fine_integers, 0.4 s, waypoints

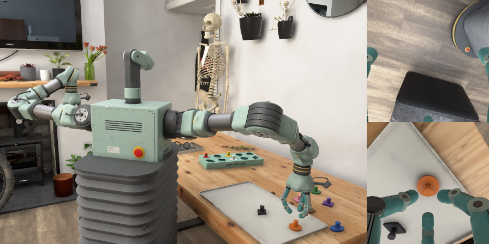R 21 -643 75, 0 1 -100, -88 48 0, 32, tips 0 -24 146, 20 12 147, -21 12 146. L 275 458 287, 0 0 -100, 0 -100 0, 142, tips 0 82 147, 71 -41 147, -71 -41 147. Base. Camera -1037 -480 609, 95 25 -21, 25 -97 2
2051,-64307,7532,-16017,26948,29,3174,0,-2385,14630,2039,1192,14703,-2088,1211,14614,27536,45802,28700,-31411,4,30,14210,0,8198,14658,7108,-4104,14653,-7107,-4103,14655,0,0,0

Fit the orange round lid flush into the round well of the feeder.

2004,-64348,2986,-16049,26999,-21,3202,0,-2426,14620,2045,1191,14679,-2109,1229,14657,27607,45817,28720,-31407,-1,23,14210,0,8202,14656,7110,-4105,14653,-7109,-4104,14653,-6,-6,-3
